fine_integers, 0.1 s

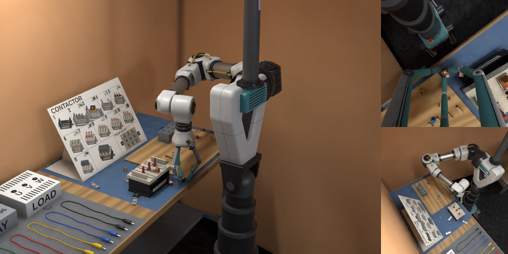R 250 -3 839, 0 0 -100, 88 48 0, 22, tips 0 -18 200, 15 9 199, -15 8 199. Base. Camera -804 1457 1886, 52 -74 -42, -81 -58 2
25016,-340,83887,16055,26988,-41,2173,0,-1756,19987,1472,871,19929,-1490,846,19920,0,0,0

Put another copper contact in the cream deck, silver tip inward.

25033,-352,83860,16061,26983,-38,1807,0,-1356,19887,1272,771,19929,-1290,746,19920,-2,-8,0
